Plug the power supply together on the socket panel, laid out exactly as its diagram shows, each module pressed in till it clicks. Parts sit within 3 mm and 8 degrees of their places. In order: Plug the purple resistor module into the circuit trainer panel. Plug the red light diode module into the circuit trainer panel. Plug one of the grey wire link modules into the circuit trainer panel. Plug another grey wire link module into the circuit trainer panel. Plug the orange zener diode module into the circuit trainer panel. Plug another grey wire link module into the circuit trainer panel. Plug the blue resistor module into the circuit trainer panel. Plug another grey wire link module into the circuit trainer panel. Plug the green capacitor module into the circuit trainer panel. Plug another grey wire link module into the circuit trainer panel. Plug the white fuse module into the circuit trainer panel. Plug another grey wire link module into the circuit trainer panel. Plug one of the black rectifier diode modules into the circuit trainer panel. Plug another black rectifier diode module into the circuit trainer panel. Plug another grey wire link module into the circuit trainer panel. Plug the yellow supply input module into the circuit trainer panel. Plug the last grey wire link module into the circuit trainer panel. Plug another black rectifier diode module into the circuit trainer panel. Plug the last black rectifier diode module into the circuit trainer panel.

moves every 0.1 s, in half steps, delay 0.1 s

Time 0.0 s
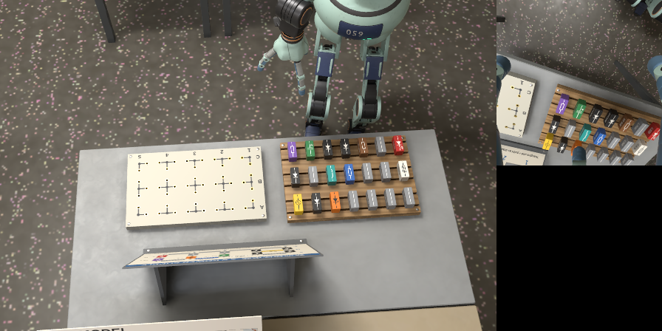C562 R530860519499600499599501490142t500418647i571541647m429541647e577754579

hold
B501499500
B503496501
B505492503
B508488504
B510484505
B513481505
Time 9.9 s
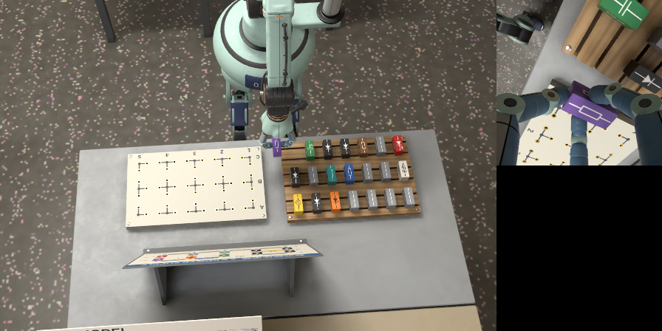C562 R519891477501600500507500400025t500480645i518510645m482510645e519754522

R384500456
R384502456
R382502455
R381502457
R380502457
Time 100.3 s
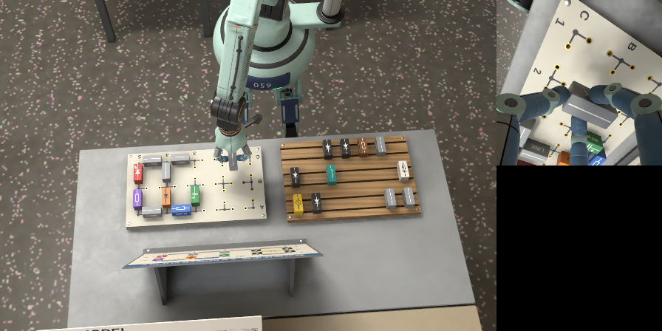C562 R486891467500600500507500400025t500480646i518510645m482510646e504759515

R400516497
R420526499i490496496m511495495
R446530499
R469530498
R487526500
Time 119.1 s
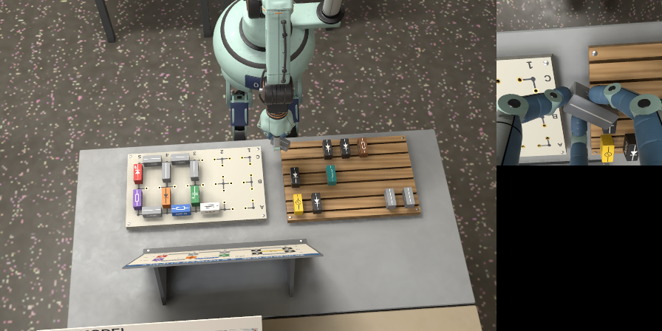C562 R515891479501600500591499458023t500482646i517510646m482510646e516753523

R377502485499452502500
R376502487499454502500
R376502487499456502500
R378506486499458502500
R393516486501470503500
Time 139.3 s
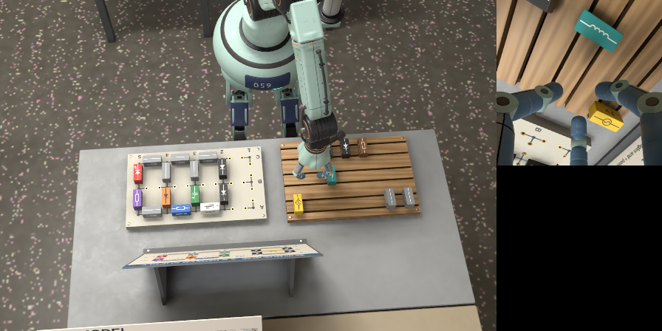C562 R553894454499600500506500400039t500472646i524513646m476513646e535767507

R623500477
R621500476501500498500
R619502476
R617504477
R605510480
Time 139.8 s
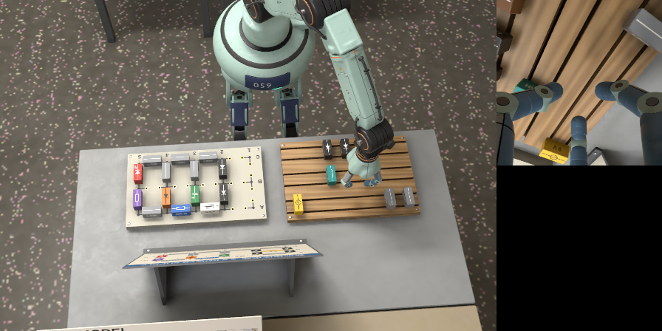C562 R586894447499600500507500400039t500472646i524513646m476513646e551778502

R590516483
R565522488
R540524492
R518522495
R507518498
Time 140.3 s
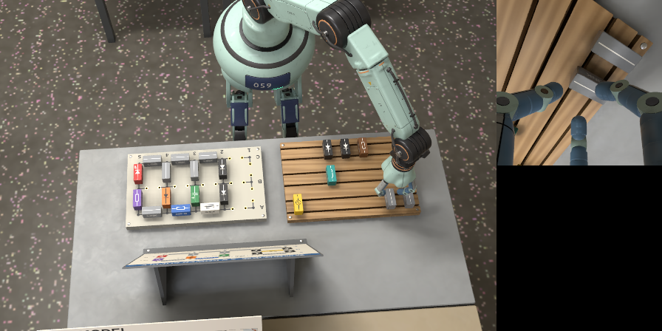C562 R604899443499600500507500400039t500472646i524513646m476513646e560787500

hold
hold
R500500500
hold
R500502500
R498508499
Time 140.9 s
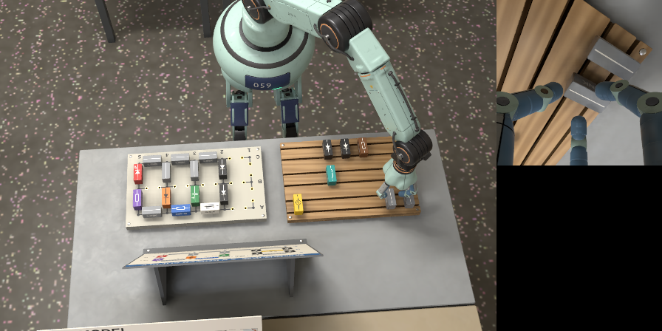C562 R605901443500600500507500400039t500472646i524513646m476513646e560789499

R498518499
R500524500
R500526500t500506500i495498500m505498500
R500522500t500501500i498499500m502499500
R500516500t500505499i494497498m507497498
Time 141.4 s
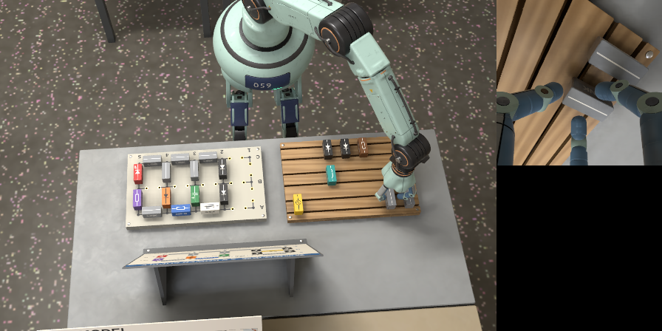C562 R605906443500600500507500400038t500473647i523513646m477513646e561792498

R500510500t500505500i496498500m504498500
R500504500t500504500
Rt500499501i501501501m499501501
R500498500t500501499i497498498m504498498
R500484500t500505497i492496496m508495496
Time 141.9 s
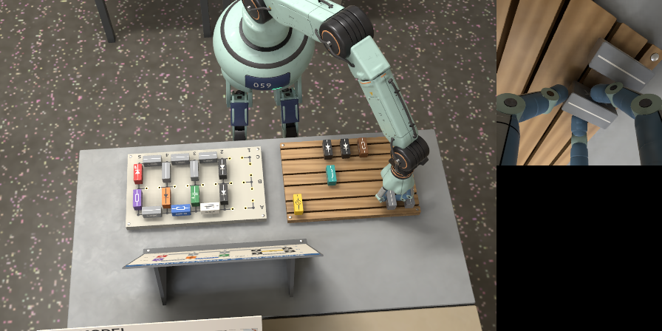C562 R605908443500600500507500400029t500478647i519511646m481511646e562793497

R498466499t500508496i490494495m510494495
R485444499500498500500t500506497i491495496m509495496
R465430497500492500500t500507498i491495496m510495496
R429436492500476500500t500506498
R396458489500460500500
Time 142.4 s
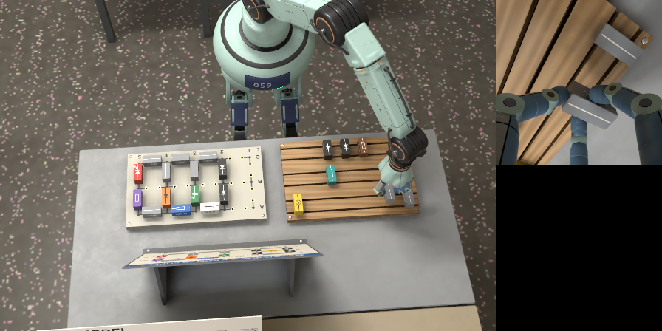C562 R597894442500600499515499401025t500480646i518510645m483510646e555782501

R378478488502450501500
R372492488502446501500
R373500488500444500500
R375500489500444500500
R371500489499442502500
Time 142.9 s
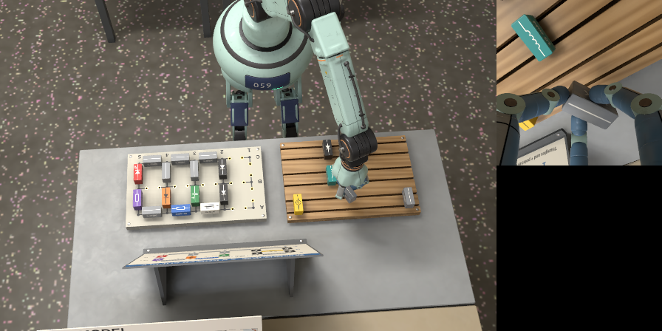C562 R563891440501600500561499421025t500480646i518510645m483510646e537772501

R372500488499442502500
R372500488502442501500
R373500488502444501500
R373500488499442502500
R376500487499444502500
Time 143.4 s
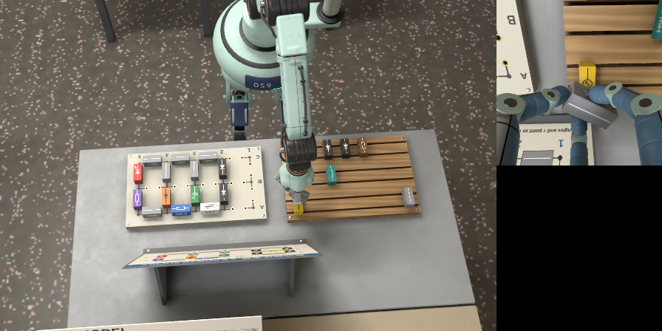C562 R530891437501600500591499459025t500480646i518510645m483510646e524770501

R376500487499444502500
R376504487500446500500
R390514489500460500500
R406524491499474502500
R435530493499486502500i490496496
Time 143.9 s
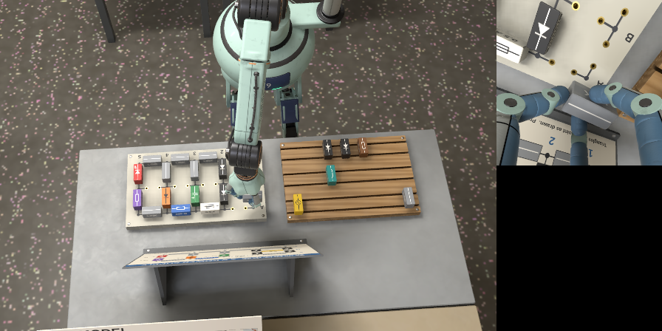C562 R496894434501600500600499505025t500480646i518510645m483510646e507773498

R461532496
R484526497
R496522501
hold
hold
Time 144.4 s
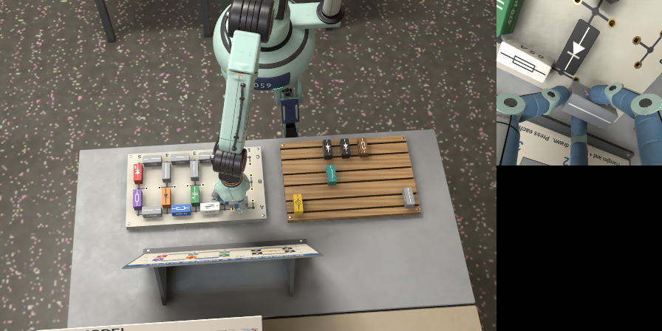C562 R491900434500600501600500507025t500480646i518510645m483510646e504777494

hold
R501510498t500511495i484492492m517492491
R501520496500498500500t500518491i476488486m524488485
R503522497t500518491i476488485m525487484
R503518499i476488485
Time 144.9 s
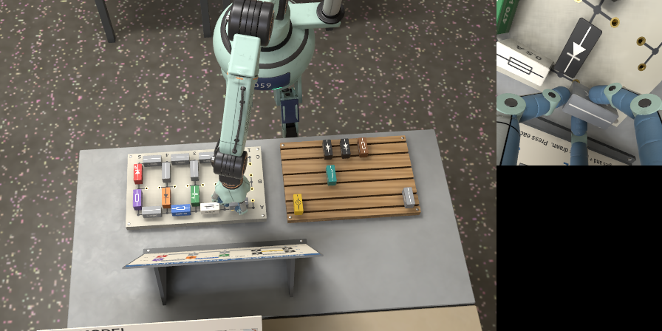C562 R491903433500600501600500508023t500481645i517510645m483510645e504779493

R500516500
R500516500
R502520501i476488486
R504526501
R506528502
